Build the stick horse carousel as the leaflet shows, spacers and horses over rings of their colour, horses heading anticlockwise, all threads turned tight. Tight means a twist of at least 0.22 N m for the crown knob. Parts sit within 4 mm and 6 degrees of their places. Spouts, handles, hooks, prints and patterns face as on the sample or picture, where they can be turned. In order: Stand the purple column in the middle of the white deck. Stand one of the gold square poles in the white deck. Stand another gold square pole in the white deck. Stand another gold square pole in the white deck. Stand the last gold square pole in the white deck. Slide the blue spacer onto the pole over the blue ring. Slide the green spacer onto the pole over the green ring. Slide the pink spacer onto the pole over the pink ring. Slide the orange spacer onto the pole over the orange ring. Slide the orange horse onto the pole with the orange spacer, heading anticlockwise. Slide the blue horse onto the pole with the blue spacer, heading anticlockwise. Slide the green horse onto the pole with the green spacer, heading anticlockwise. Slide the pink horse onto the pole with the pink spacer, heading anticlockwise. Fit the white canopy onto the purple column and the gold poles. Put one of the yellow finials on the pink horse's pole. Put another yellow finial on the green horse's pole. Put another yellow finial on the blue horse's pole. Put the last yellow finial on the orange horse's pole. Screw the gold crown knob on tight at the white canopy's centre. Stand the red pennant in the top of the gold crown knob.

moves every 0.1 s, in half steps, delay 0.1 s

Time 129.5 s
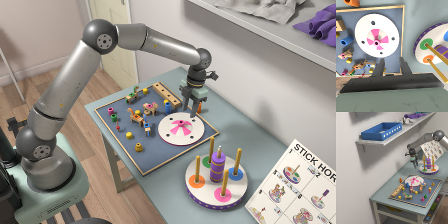C542 R511695467481597486560500420042e447598444

R449546601488466513500
R450544599488468513500
R452544598486468512500
R456538590486470509500
R462532576488474508500
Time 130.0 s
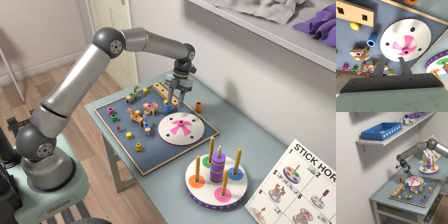C542 R497707495477592467583500443042e447614463

R476522549493482504500
R487512524497492503500
R496502508
R498500504500498500500
hold
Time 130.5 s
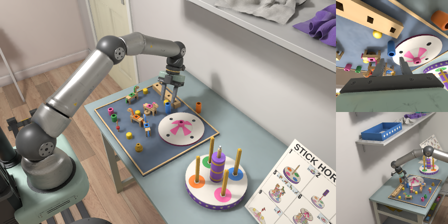C542 R491712507479588458590501455042e446625472

R500500500
hold
hold
hold
R502510499500502500500
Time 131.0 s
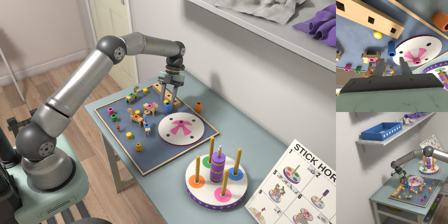C542 R491712507479588458590500456042e446625472

R502520499
R502532499
R500540500
R500536500
R500524500
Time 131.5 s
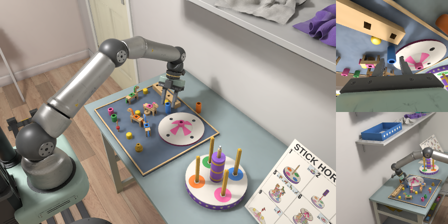C542 R491719507479588458590500455042e447628473

R502512499
hold
R500500500
R500500500502500499460
R500500500500500500460
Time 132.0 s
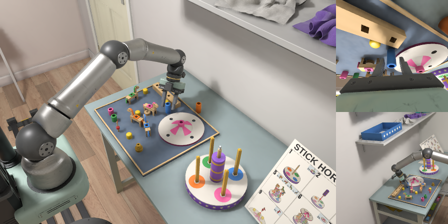C542 R491722507479588458590500455042e447630473

R500498500500500500473
hold
hold
hold
R500496500
R500488497
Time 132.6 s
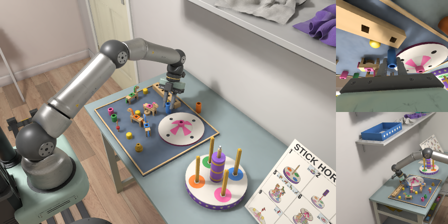C542 R491722507479588458590500455024e447629473

R508468488
R518450472500498500500e496466485
R534436448500496500500
R546430427500494500500
R554430415500494500500
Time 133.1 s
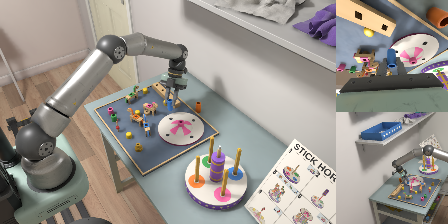C542 R495712500480589458590500457024e447622469

R556432414498494501500
R556434414497492500500
R556434414500492500500
R556434414500494500500
R557436413500494500500
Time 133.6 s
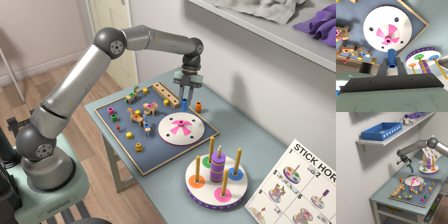C542 R509695479482588457593500462024e450609456

R559442411499492498500
R559450408499492498500
R562464403500492500500
R564482399500492500500
R565496398500492500500
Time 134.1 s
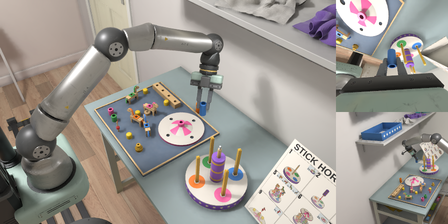C542 R527678452486589456595500469024e454605444

R568500398500492500500
R567502396499492498500
R564502399499492498500
R559502408500492500500
R550502423500494500500
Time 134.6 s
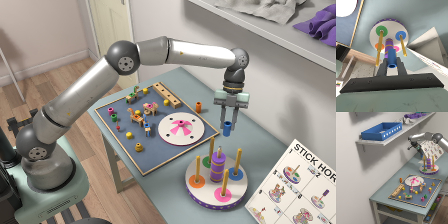C542 R545678423489589455597500477024e464610432

R532500452499496498500
R515500477
R505500493
R503502497
R502500499
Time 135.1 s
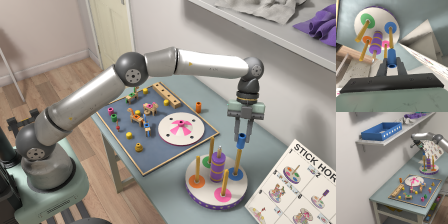C542 R553678411491588454598500480024e469615426

hold
hold
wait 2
R498508501
R500516503
R500518503
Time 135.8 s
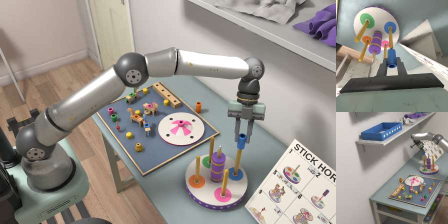C542 R553679411491588454598500480024e470615426

R500516500
R500514500
R500520500
R500536500
R500550500
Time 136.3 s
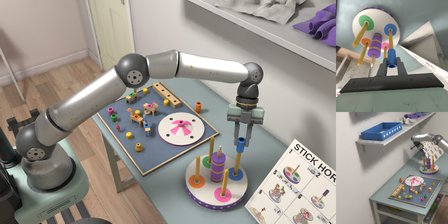C542 R553683412490588454598500480024e470616427

R500556500
R500558500
R500560500
R500560500
R500558500
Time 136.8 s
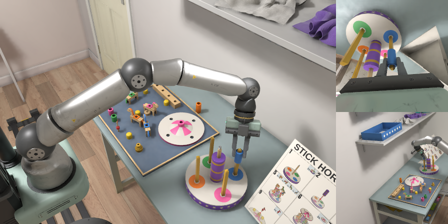C542 R553699411490588454598500480024e473621428

R500558500
R500554500
R500546500
R500532500
R500518500
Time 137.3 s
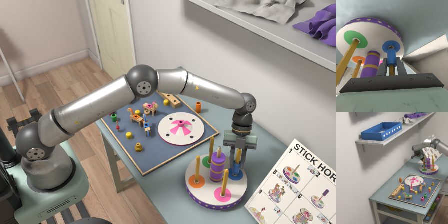C542 R553713411490588454598500480024e476628428

R500508500
hold
hold
R500500500500498500514
hold
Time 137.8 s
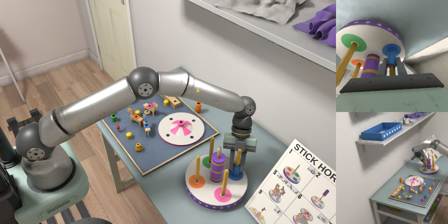C542 R553716411490588454598500480024e476629429

hold
hold
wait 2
R500490500
R500476500
R500446500
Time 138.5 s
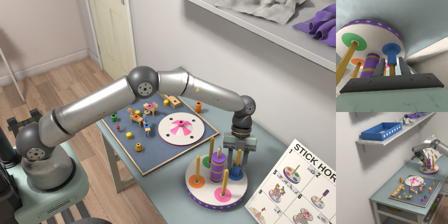C542 R553716412491588454598500481038e476628429

R500416500500500500504
R500396500
R498394501
R488408508
R473432518
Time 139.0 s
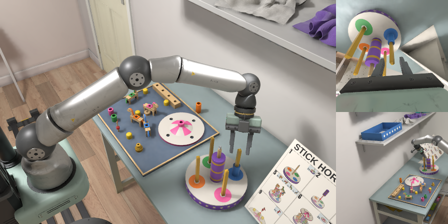C542 R553691412491588454598500481042e471618427

R447462537e455444525
R422486553e440434535
R404496566
R396500569
R394500573
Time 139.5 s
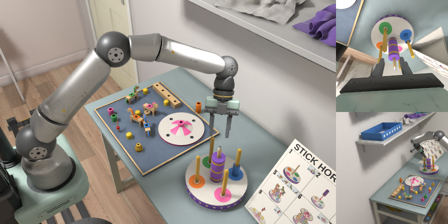C542 R536683423491588454598500481042e457602433

R394500573
R393500572
R395502571
R395508571
R398516571
